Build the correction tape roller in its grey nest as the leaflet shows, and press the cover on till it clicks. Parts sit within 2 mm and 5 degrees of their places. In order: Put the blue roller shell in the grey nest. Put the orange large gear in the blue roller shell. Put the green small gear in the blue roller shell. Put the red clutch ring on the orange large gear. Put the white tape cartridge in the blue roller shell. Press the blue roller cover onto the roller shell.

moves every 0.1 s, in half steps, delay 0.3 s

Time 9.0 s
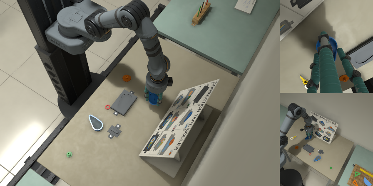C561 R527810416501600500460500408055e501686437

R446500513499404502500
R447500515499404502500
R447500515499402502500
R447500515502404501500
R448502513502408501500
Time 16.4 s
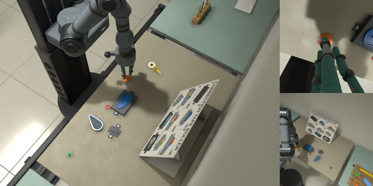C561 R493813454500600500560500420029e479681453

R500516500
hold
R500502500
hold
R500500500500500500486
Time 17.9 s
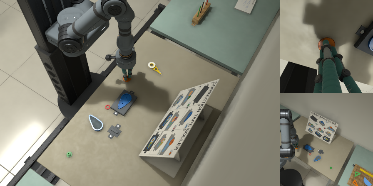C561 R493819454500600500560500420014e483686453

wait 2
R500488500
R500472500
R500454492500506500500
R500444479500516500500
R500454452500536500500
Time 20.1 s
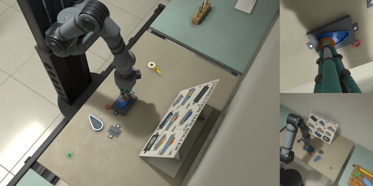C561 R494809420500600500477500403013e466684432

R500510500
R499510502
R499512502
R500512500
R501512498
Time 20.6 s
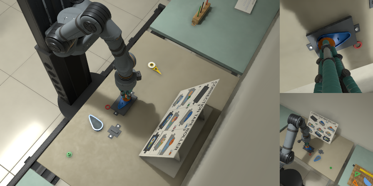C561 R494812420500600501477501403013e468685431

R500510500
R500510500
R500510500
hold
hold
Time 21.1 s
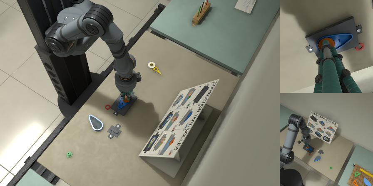C561 R494815420500600501477501403013e469687430

R500502500500500500510
R500500500500500500508
hold
R500498500
hold
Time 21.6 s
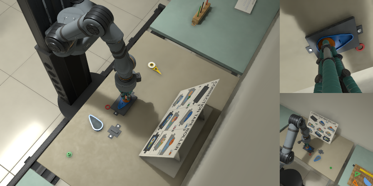C561 R494815420500600500477500403016e470688430

hold
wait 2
R500486500
R499472497500500500505
R489464488
R474464475500502500500
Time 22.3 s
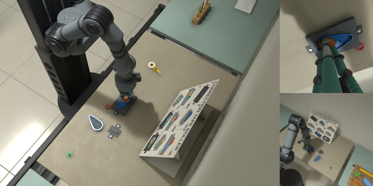C561 R494815420500600500477500403022e470688430

R453476450500504500500
R434490427500506500500
R421500411500506500500
R414502405500506500500
R412500404499506502500
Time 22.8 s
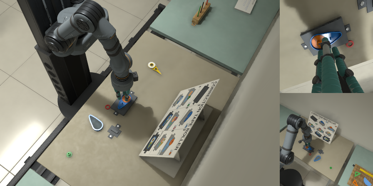C561 R488807414500600500476500403027e461682429

R411500403499508502500
R413500402497508501500
R411502401497506501500
R411502401497506501500
R413500402497508501500
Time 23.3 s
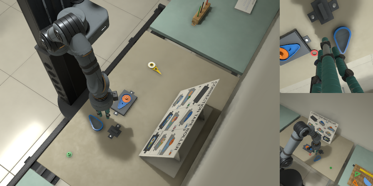C561 R466807389500600501470501405027e445684415

R413500402497508501500e439534460
R414502405497506501500e444540458
R422510415498504499500
R438520429498504499500
R462526453497504501500
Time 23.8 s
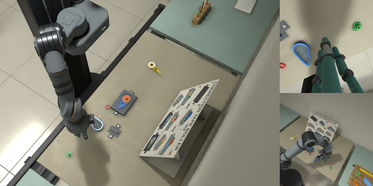C561 R442807362500600501464501407027e429691402

R482524476
R495512490
R501504498
hold
hold
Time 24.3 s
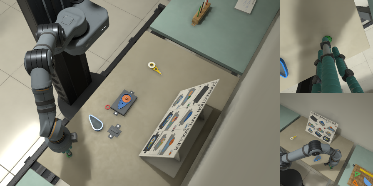C561 R428812347501600501461501408027e420701392

R501506498
R499512497
R499522497
R501528498500500500494
R500526500
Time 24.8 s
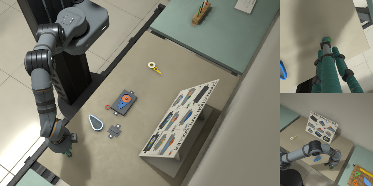C561 R428813346500600500461500408027e421701392

R500518500
hold
hold
hold
R500500500500500500488
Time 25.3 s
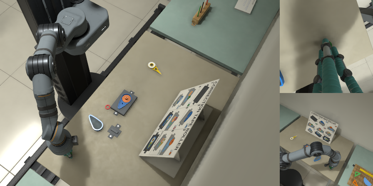C561 R428819346500600500461500408021e421705390

hold
hold
hold
R500500500500500500495
hold
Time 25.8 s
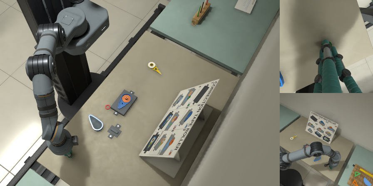C561 R428819346500600500461500408012e421705390

hold
R500500500500500500504
hold
hold
hold
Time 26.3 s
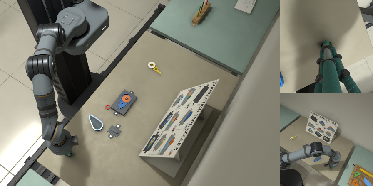C561 R428819346500600500461500408011e421705390

hold
R500488500
R502472501
R506452506
R514442517
R532454537
R553476558
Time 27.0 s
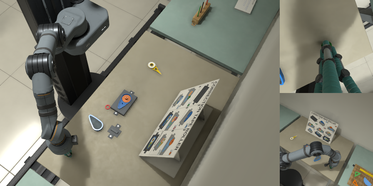C561 R428816346500600500461500408011e421703391

R573490575
R582496586
R586500594e548472546
R588500596
R586500595
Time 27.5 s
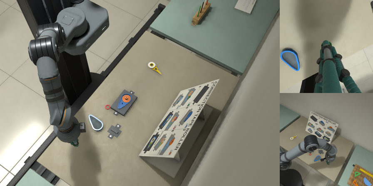C561 R439807358500600499461500408011e427692400

R586500594
R588500594
R587500592
R588500594
R583500590
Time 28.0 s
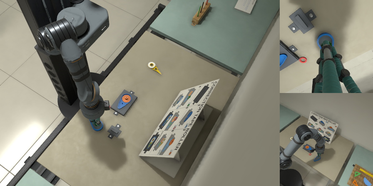C561 R462807383500600499461499408011e442685413

R573504577
R555508559
R535514536
R516516517
R505512506
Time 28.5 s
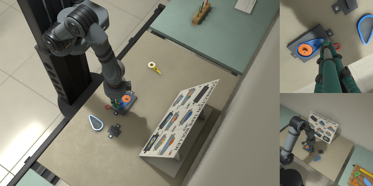C561 R484807407500600499461499408011e458682425

hold
hold
hold
R501502498
R501506498e501508498
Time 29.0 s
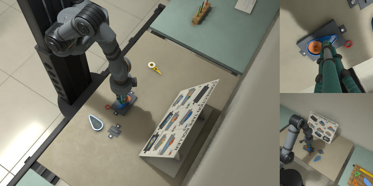C561 R489810413500600500461500408011e464684427

R501508498e496512499
R498510499e503506497
R498510499e508506494
R500512500e503508497
R500512500
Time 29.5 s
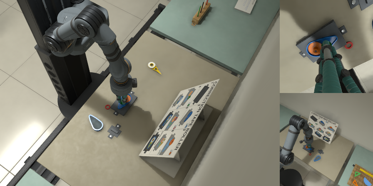C561 R489811412500600500461500408011e463685427

R500512500
R500512500
R500512500
R500510500
hold
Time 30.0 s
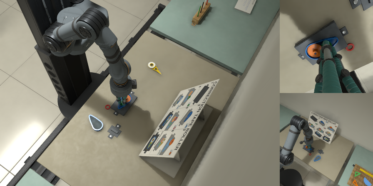C561 R489814412500600500461500408011e465687426

hold
R500500500500500500510
R500500500500500500507
hold
hold
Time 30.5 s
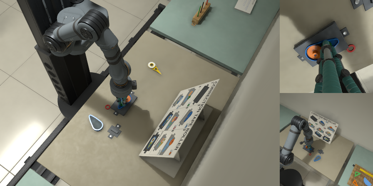C561 R489816412500600500461500408011e466688425

hold
hold
R500488500
R498476499
R492464498
R482460497499500502523
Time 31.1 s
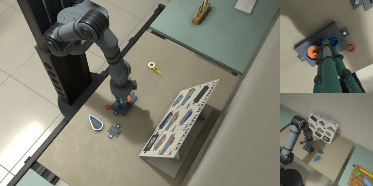C561 R489816412500600500461500408018e466688425

R458472493
R436488491
R428508490
R432522490
R454524494
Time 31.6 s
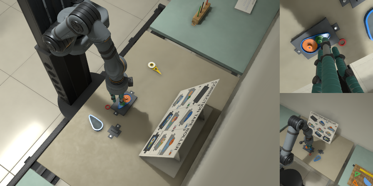C561 R482807411500600500461500408030e459682427

R476520497
R492512500500500500500
hold
hold
R501506498
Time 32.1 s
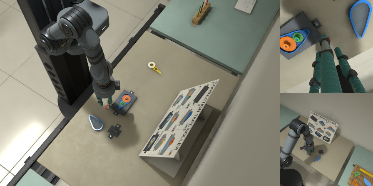C561 R470812409500600500461500408041e452683423

R501516498
R501528498
R500536500500500500494
R500532500
R500520500
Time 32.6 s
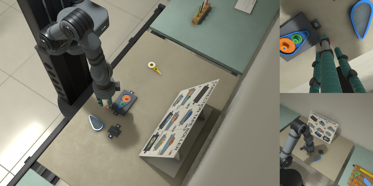C561 R470815409500600500461500408041e453684422

R500510500
hold
hold
R500498500500500500486
hold
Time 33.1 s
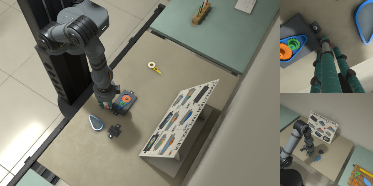C561 R470821409500600500461500408035e457690419

hold
hold
hold
hold
R500500500500500500493
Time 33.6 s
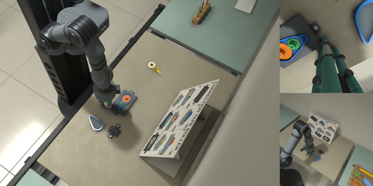C561 R470821409500600500461500408026e457689419

R500500500500500500504
hold
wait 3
R500488500
R500474500
R500456500
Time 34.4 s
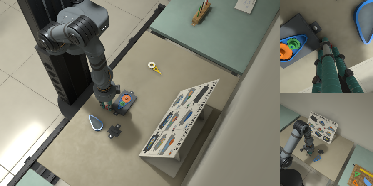C561 R470821409500600500461500408025e457689419

R506446502
R524456511
R545474522
R572488531
R589498538
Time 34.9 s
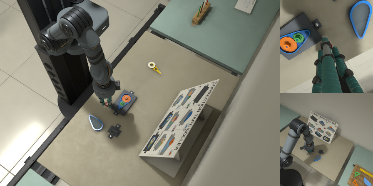C561 R471810409501600500461500408025e452683423

R583506536
R566510529
R539514516e527514508
R517516507e512516502
R503510503
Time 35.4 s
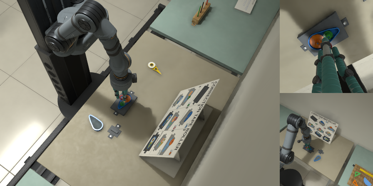C561 R490809418499600500461499408025e464682430

R502504501
hold
hold
hold
R500502500
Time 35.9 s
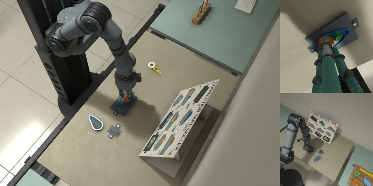C561 R494812420500600500461500408025e468685431

R500506500
R500510500
R500510500
R500510500
R500512500
R500512500
R500510500
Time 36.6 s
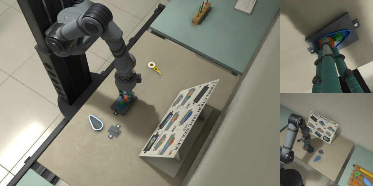C561 R494813420500600500461500408025e469686430

hold
hold
hold
R500500500500500500510
R500500500500500500508
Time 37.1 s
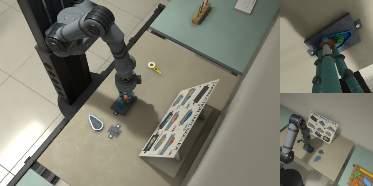C561 R494816420500600500461500408025e471688430

hold
hold
hold
hold
R500486500
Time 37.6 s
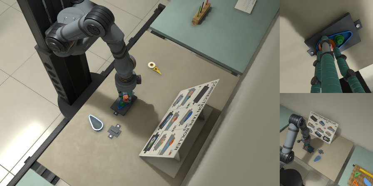C561 R494816420500600500461500408034e471688430

R499472502
R505462510500494500500
R514460521500486500524
R530472547500472500500
R543488570500460500500
R558498591499448502500
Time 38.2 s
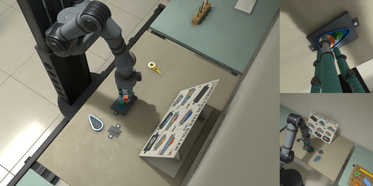C561 R494809421500600500464500407033e468684432

R565500602499440502500
R569502607500436500500
R568500607503436499500
R568500607502436501500
R566502604500438500500
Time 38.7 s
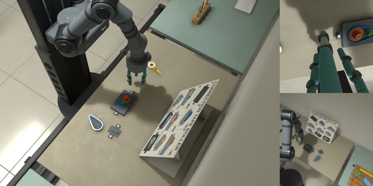C561 R508807443500600499507499400057e476682445

R558512591500446500500e541522557
R547520573503458499500
R530524547503472499500
R516522524503486499500
R506514508
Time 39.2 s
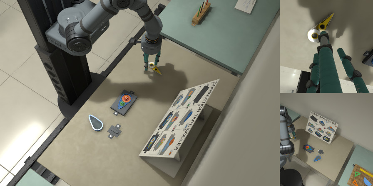C561 R525809470500600499559499419057e489686462

R502502501501500498500
hold
hold
R500508500500504500500
R501516503500506500500
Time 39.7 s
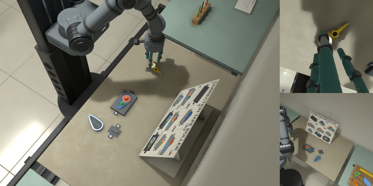C561 R528812475500600500566500425057e494690467

R501528503500506500500
R502536501500502500494
R500532500
R500520500
R500508500
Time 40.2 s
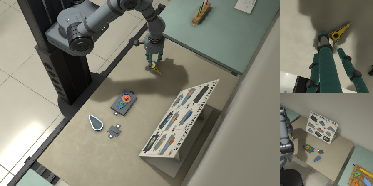C561 R528817475500600500564500423057e496692467

hold
hold
R500500500500500500486
hold
hold
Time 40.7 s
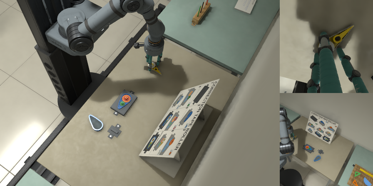C561 R528820475500600500564500423051e498695468

R500500500500500500493
hold
hold
hold
hold
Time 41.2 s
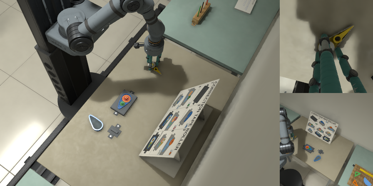C561 R528820475500600500564500423043e498695468

R500488500
R498470499
R494450492500506500500
R487442481500514500500
R472456456500530500500
R457476430499546502500
R440492408501560503500
